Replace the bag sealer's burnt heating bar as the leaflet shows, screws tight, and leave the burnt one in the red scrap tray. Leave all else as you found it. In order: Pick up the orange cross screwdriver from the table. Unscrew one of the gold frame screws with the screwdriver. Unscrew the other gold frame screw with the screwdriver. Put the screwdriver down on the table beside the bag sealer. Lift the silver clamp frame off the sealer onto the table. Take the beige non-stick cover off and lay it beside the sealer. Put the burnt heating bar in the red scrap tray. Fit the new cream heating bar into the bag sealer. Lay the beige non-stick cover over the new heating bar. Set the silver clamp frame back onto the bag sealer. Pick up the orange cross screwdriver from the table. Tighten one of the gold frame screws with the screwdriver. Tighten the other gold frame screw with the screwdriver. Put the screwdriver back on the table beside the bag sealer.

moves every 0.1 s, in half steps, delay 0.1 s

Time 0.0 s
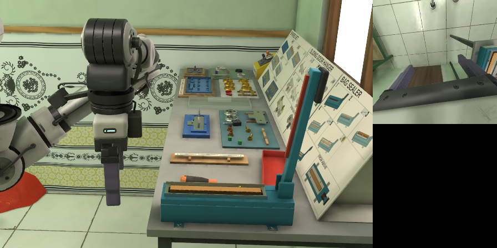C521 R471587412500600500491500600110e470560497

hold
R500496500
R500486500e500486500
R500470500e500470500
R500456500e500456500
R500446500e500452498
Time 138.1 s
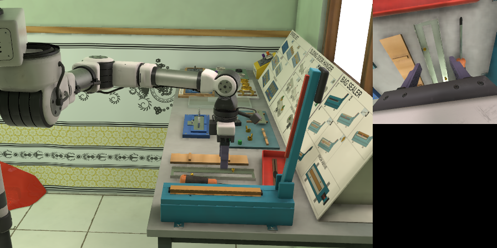C521 R527640543500600500497500400070e437580556

R500508500
R500500500
hold
hold
R484502500
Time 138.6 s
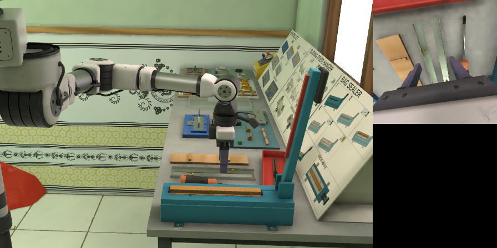C521 R526642543500600500497500400070e437580556

R469506502500502500500
R463512501
R469518502
R477524500
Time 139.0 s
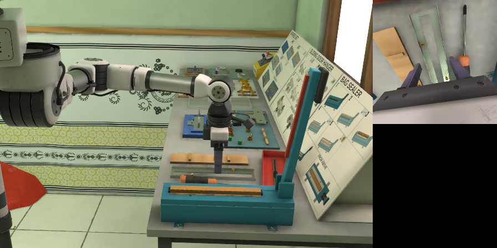C521 R521644543500600500496500400070e431581556

R484524500
R492520500
R496516501
R500512500
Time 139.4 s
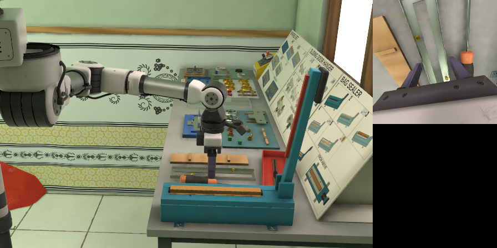C521 R518648543500600500496500400070e429583556

R500508500500500500492
hold
hold
hold
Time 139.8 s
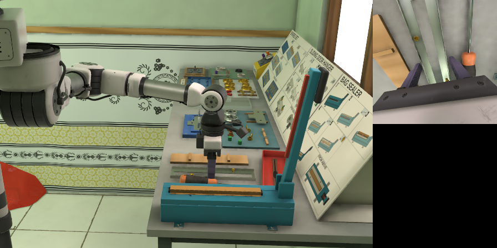C521 R518649543500600500496500400070e429583556

R500500500500500500492
R500500500500500500492
R500500500500500500492
hold
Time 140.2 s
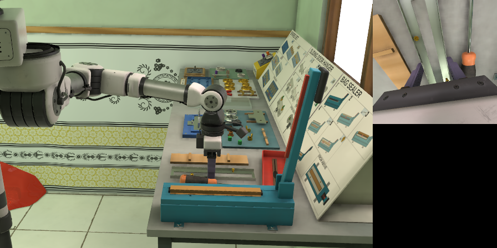C521 R518649543500600500496500400058e429583556

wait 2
R500494500
R500488500
R500476502
R500468500
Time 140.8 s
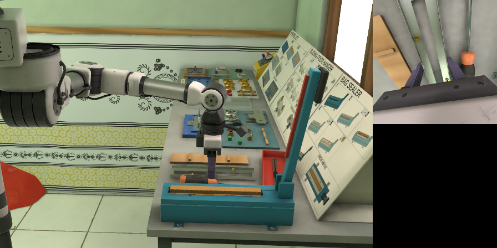C521 R518647543500600500496500400058e429582556

R500458500
R500450500
R501440498
R502434491
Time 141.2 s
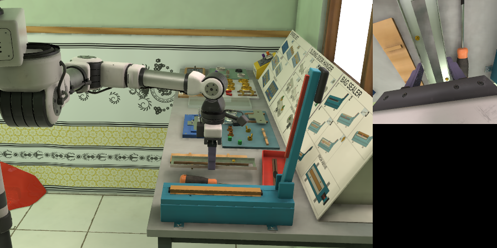C521 R518638543500600500496500400058e429577557

R504438474
R505448453
R508464426e526488498
R510476407e537498493
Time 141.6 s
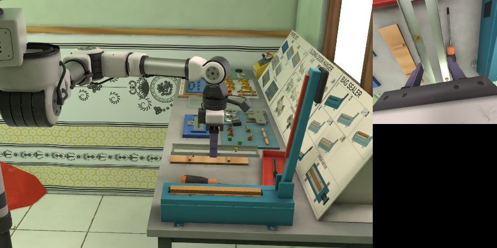C521 R519627534500600500496500400058e432572557

R511490390
R513494381498498500500
R510504378
R511500382
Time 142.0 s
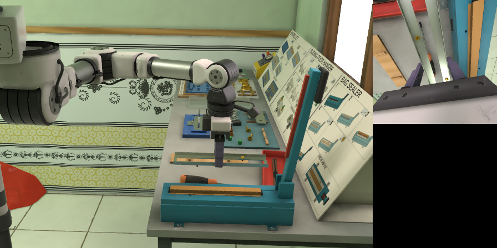C521 R522626511500600500497500400058e443572555

R510506394
R509510411
R507516438
R506518459
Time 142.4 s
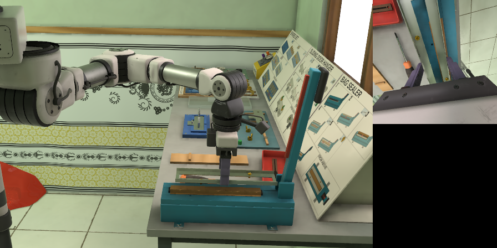C521 R523628493499600500497500400058e455572551

R507514480
R505506488
hold
hold
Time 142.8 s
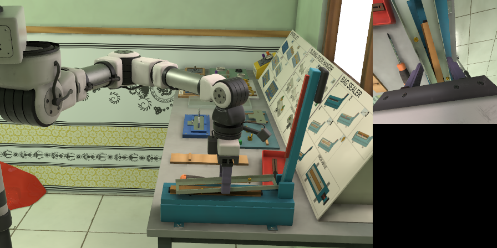C521 R524630491499600500500500400059e457573550

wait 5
R503498497500504498500
R501498498500502498500
R500498500500500500500
R496496501498498500500
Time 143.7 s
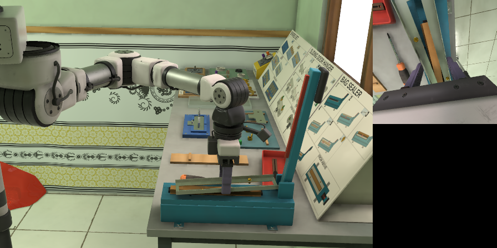C521 R524630490499600501501501400059e457573550

R494496501
R492496502500498502500
R494498501501502504500
R494498501501504504500
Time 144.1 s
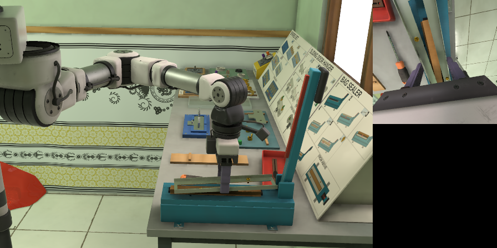C521 R522629490498600500502500400059e456573550

R496500499499506504500
R498500499499506504500
hold
R501500498500504502500
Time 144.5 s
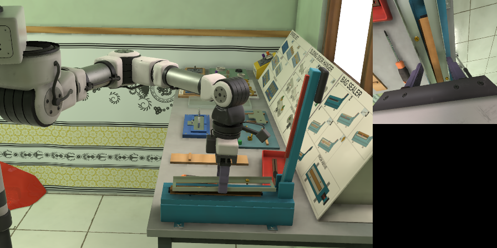C521 R522629490495600500498500400058e457573550

hold
hold
hold
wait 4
R488502501
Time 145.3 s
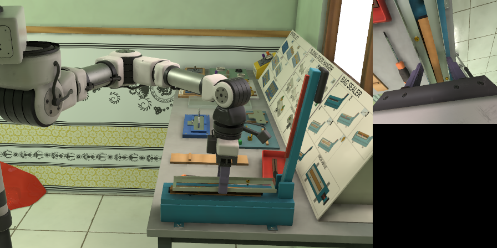C521 R522629490495600500497500400058e458573550

R478504501500502500500
R473506501
R479508499500502500500
R487510499
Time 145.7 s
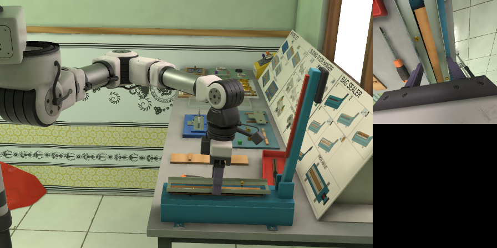C521 R517631490495600500496500400058e454573551

R496508501
R500504500
R502502500
R501500498
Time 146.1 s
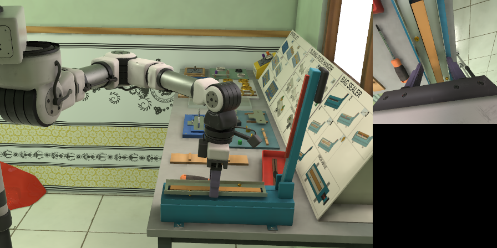C521 R517632490495600500496500400058e454574551

R497498497
R496498499
R497498503
hold
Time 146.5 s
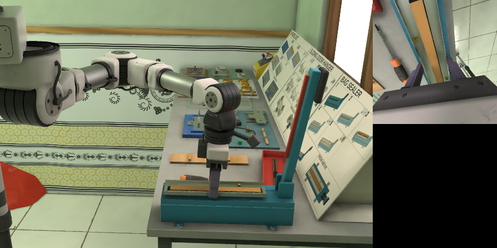C521 R517632490495600500496500400058e454574551

R502500501
hold
R504500499
hold
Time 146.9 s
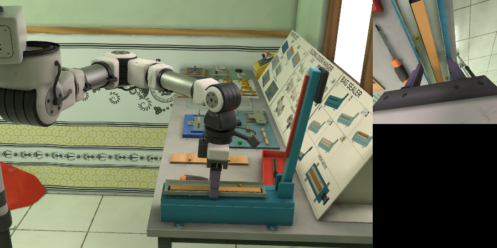C521 R517632490495600500496500400058e454574551

R498500499
hold
R498502500
hold
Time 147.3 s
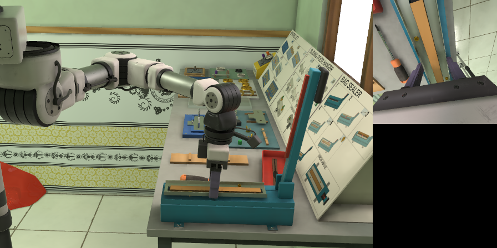C521 R517633490495600500496500400058e454574551

R500500500
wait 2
R500500500
R500502500
R500506500
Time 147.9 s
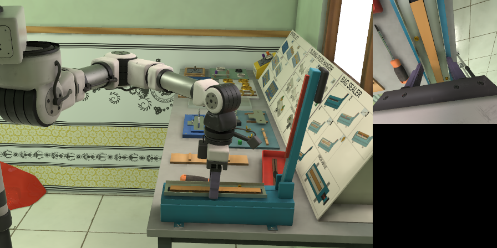C521 R517633490495600500496500400058e454574551

R500506500
hold
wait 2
R500502500500500500511
hold
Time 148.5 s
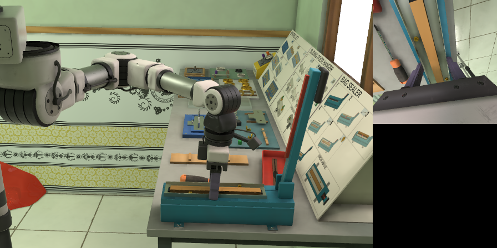C521 R517634490495600501496500400058e454574551

hold
hold
hold
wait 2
R500492500
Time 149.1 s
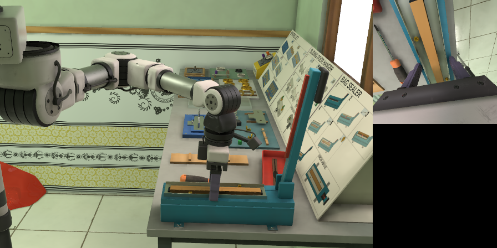C521 R517634490495600501496500400069e454574551

R500482500
R500472500
R499468504500500498491
R492476527498502482500
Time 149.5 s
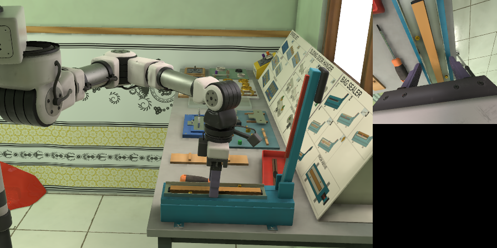C521 R517630490495600501496500400069e454572551

R485488553496502466500e387522535
R477494580495502448500
R472492594495502437492
R470492600496502433500
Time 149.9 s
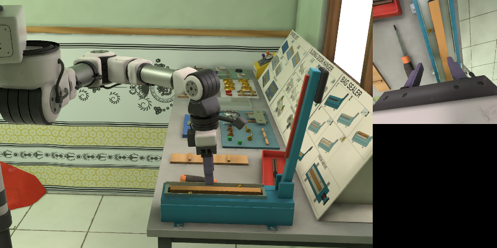C521 R513627502522598498494499400054e422579557

R471494596496502435494
R475506581497502447500
R481520563498500461500
R487536540499500478500
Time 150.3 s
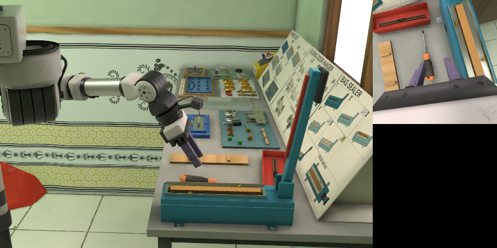C521 R507627520559581495492500400046e385594547

R492544525
R495544514500500498500
R496536509
R499522502
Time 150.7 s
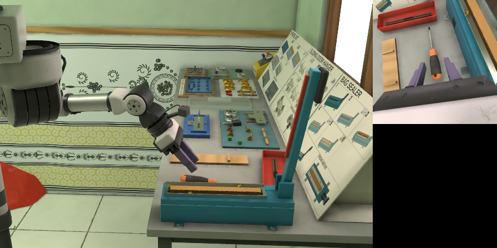C521 R506636525564577495492500400046e379600542

hold
hold
hold
hold
R503512503500502500500
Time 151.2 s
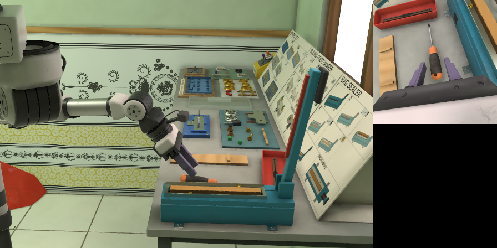C521 R506637525564577495492500400046e379600542

R506526507500504500500
R505538505
R502542501
R500538500
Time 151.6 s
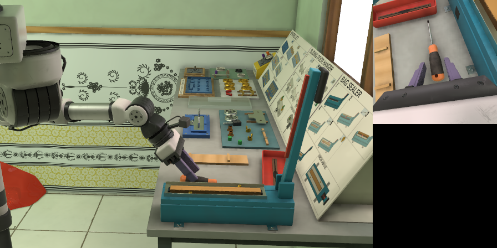C521 R507644526564577494491500400046e380603541

R498530500
R498518500
R500510500500500500460
R500502500500500500460
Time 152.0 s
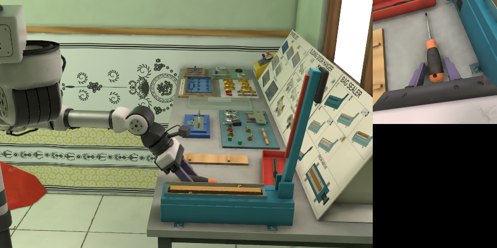C521 R506648526564577494491500400046e379605539

R500502500500500500460
hold
R500502498498500500460
R501502498500500500490
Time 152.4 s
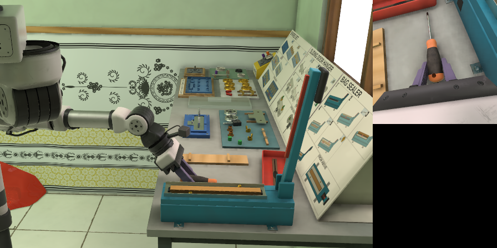C521 R506649527564577494491500400033e379605539

R501502498500500500490
R501502498500500500490
Re502506500
hold
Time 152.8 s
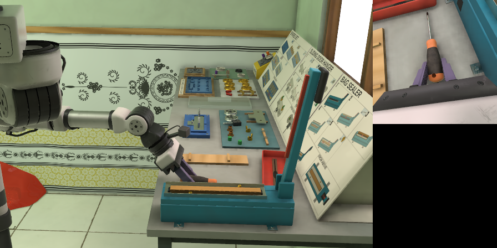C521 R506649527564577495491501400033e379605539

hold
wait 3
R501486498
R501468498
R500452500499496504500
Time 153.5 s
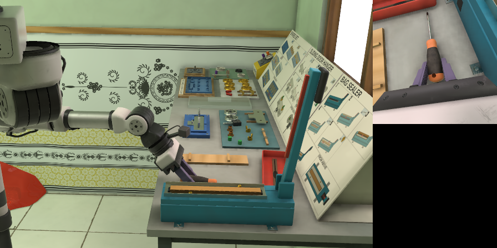C521 R506647526564577494491500400033e379604540

R500444500499492511500
R502432500499482521500
R503420497498472532500
R505414497495460545500
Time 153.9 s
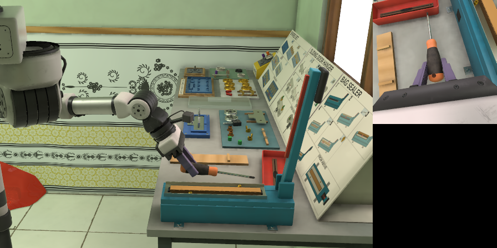C521 R507634526556583499500499400033e389594548

R505414497491452554500
R507416494487446557500
R506420490484444558500
R505426488477444557500
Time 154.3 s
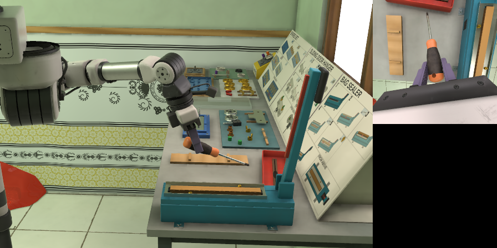C521 R508617525522597505534497406033e417573558

R505434488472446554500e590398496
R507442486465446550500e565394488
R507446486462444545500e548424486
R508456483456444540500e534462489
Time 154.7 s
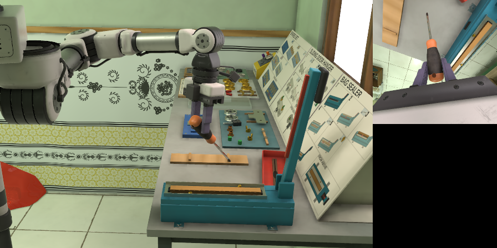C521 R509604521486598485568498426033e432555556

R511464485454444536500e521486495
R511478485448446532500e509516502
R510494483447446528500
R513512484450450521500
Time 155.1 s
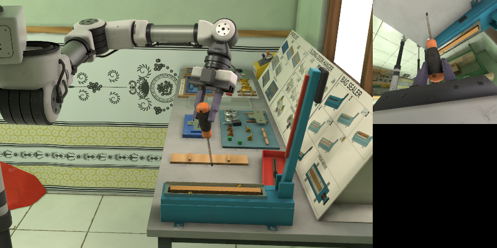C521 R511597518477581446591498458033e434557556

R511528487454456516500
R508538490464466511500
R506542492475476506500
R503540495486486503500
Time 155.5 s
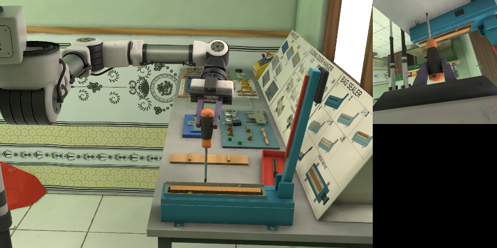C521 R513603516489559420599500486033e429571557

R501534498
R500524500
R500516500
R500508500500500500500
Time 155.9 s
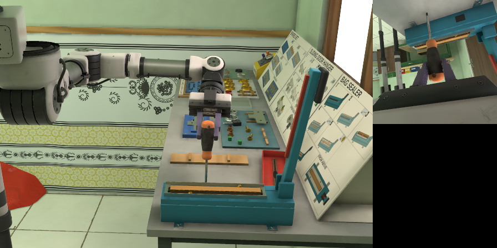C521 R513609515492556417600500490033e428574557

hold
hold
hold
R500506498502500500506
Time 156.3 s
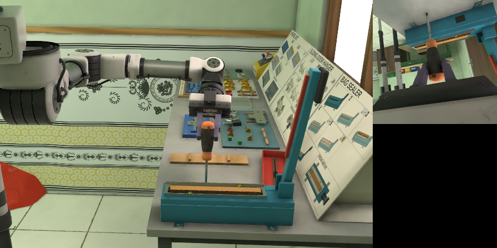C521 R513609516492555417600500491033e428574557

R500506498504500499500
R500508500514500499500
R500510500528500497500
R499512502543500497500
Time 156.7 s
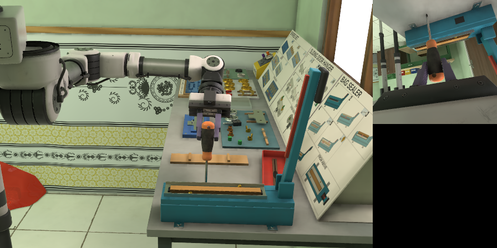C521 R513610515493562422600499491034e427571557

R499512504553500497506
R500512506557502496500
R498510507557502496500
R498508507557502496500
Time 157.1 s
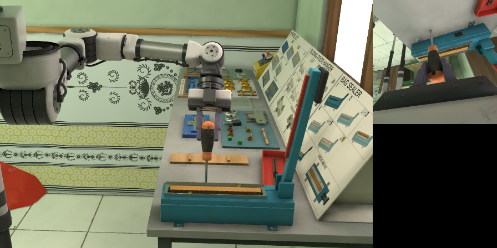C521 R513611516496586449600499491033e427556556

R498508507557500496500
R499506504550500496500
R499506504540500496500
R499506504524502498500
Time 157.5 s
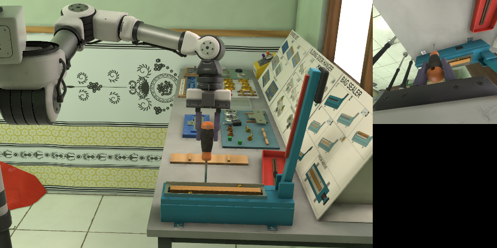C521 R513611517499598479600499491032e428541553

R499504502510502499506
R500504502
hold
hold
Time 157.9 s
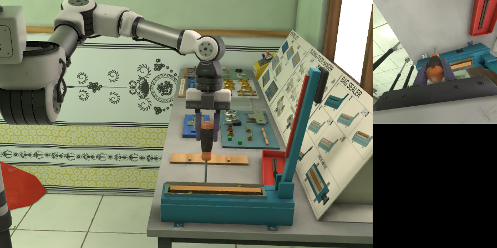C521 R513611517499599483600499490032e428540552

hold
hold
R500504500500500502490
hold
R498502500
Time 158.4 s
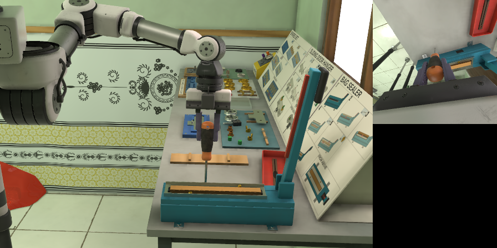C521 R514611518499599483600500490032e429540552

R498496499e500506502
R498476499e499508502
R502452500e497512505
R500430502e496496499
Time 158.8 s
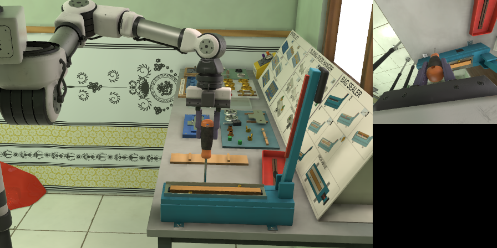C521 R513607517498599484600500490032e428541553

R500422500e497484495
R500428498502500500500e499488496
R498440492e502500500
R495452479504498499500e503494497
